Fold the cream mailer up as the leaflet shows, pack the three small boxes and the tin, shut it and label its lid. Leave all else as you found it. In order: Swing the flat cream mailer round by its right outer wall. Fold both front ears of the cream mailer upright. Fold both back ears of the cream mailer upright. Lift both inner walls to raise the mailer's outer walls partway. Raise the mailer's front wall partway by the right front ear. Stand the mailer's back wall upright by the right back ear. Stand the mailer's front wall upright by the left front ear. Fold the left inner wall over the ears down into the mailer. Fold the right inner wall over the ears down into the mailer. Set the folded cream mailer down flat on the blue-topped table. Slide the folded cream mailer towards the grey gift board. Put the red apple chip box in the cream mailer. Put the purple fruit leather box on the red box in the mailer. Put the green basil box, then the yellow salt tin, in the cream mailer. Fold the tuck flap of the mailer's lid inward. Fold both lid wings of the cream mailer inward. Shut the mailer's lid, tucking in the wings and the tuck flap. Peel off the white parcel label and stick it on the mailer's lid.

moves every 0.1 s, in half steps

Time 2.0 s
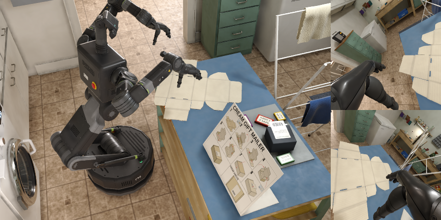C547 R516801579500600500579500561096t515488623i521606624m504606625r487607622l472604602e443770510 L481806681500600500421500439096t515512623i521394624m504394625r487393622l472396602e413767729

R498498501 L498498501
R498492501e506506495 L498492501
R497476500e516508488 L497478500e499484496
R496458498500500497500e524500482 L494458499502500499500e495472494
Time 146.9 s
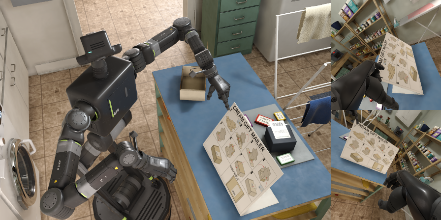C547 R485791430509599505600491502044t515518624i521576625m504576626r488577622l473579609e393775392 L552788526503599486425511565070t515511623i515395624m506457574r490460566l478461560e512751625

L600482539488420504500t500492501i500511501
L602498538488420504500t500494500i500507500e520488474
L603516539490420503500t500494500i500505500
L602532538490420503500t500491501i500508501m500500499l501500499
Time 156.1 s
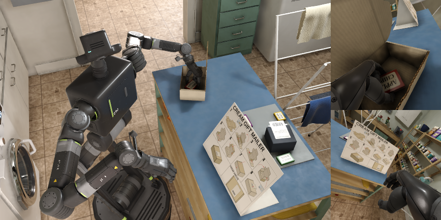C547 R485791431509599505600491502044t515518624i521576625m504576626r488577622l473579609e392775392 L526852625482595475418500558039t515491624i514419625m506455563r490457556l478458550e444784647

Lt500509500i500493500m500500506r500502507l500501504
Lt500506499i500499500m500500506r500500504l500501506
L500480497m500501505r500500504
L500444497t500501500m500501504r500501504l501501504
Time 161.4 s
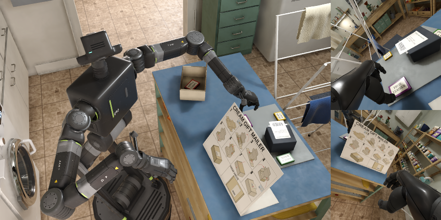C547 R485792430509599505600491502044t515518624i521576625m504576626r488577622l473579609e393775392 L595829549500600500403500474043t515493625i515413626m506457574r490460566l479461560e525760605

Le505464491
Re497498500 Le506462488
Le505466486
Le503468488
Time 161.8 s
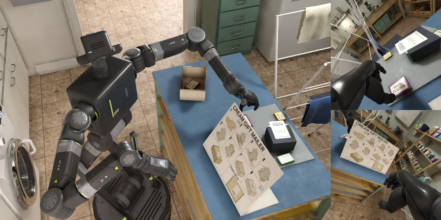C547 R485791430509599505600491502044t515518624i521576625m504576626r488577622l473579609e392775392 L595829549500600500403500474043t515493625i515413626m506457574r490460566l479461560e526753603

hold
hold
hold
hold
L496528501500498500500
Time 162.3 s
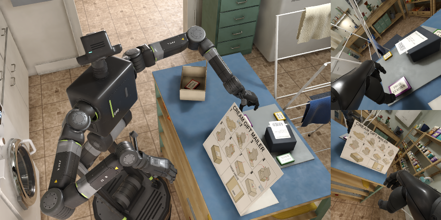C547 R485791430509599505600491502044t515518624i521576625m504576626r488577622l473579609e393775392 L595829549500600500403500474043t515493625i515413626m506457574r490460566l479461560e526750602

L496558501500496500500e508536491
L496580501500496500500
L496580501
L496570501500498497500
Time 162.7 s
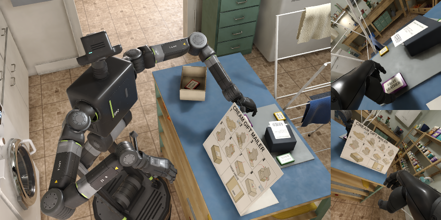C547 R485791430509599505600491502044t515518624i521576625m504576626r488577622l473579609e393775392 L594843549499600500404499472043t515493625i515413626m506457574r490460566l479461560e528758599

L497554500i500501500
L498528501t500497500i500503500
hold
Li500504500
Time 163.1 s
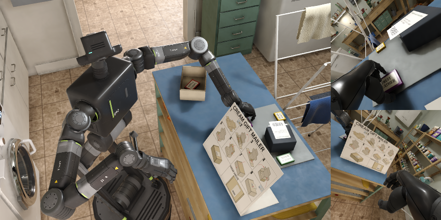C547 R485791430509599505600491502044t515518624i521576625m504576626r488577622l473579609e393775392 L594851549501600500404501471041t515492625i515414626m506457574r490460566l479461560e528762597

Lt500498500
Lt500498500
Li500504500
Lt500498500
Lt500497500i500504500
Li500505500
hold
Lt500497500
Li501505500
hold
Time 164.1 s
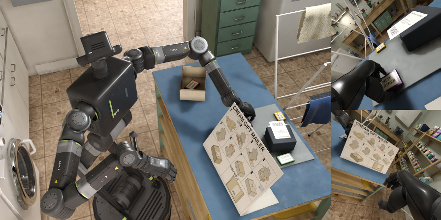C547 R485791430509599505600491502044t515518624i521576625m504576626r488577622l473579609e393775392 L594851549501600500404501471034t515487625i515418625m506457574r490460566l479461560e528762597

Lt500502500
Li500505500
hold
Li500505500
Li500505500
L496502501500500503500i500505500
Li501505500
Li501506500
hold
Li500506500
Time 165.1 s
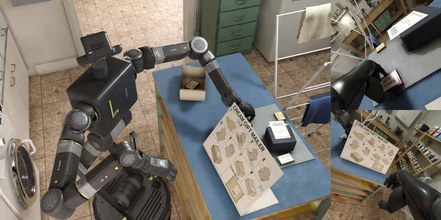C547 R485791430509599505600491502044t515518624i521576625m504576626r488577622l473579609e393775392 L594850549501600500404501471034t515489625i515423626m506457574r490460566l479461560e528762597

Li500506500
L496502501i500506500
Li500507499
Li501508499
hold
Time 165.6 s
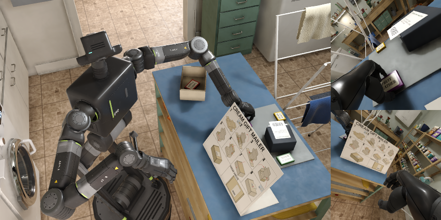C547 R485791430509599505600491502044t515518624i521576625m504576626r488577622l473579609e393775392 L594850549501600500404501471033t515489625i515426626m506457574r490460566l479461560e528762597

Lt500492499i501508499r500500499l500500499
Lt501483498i502516497m500500497r500500497l500500497
Lt501476496i503522494l501500497
L497500500t501479497i503523494m500500497r500500497
L497490500t501478496i503525493m500500497r500500497l501499498
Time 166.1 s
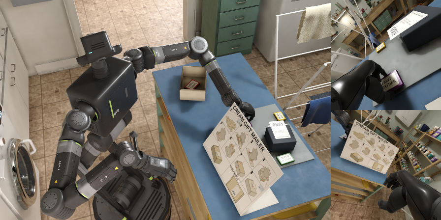C547 R485791430509599505600491502044t515518624i521576625m504576626r488577622l473579609e393775392 L594850549501600500404501471029t515486624i515427625m506457571r490460563l479461557e528762597

L497474500m500500497l500500498
L498436501m500500497r500500497l500500498e493464518
L498402501i503523494m500500497r500500497l500500498e491450525
L498380501e486446528
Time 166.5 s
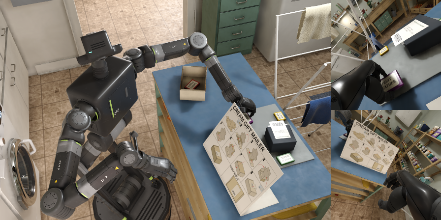C547 R485791430509599505600491502044t515518624i521576625m504576626r488577622l473579609e392775392 L594839549500600500404500471029t515487624i514428625m506457567r490460560l479460554e527756600

L497384500t501477496m500500497r500499497l500499498e485454527
L498422501
L498468501
L498496501m500499498r499499499l500499499
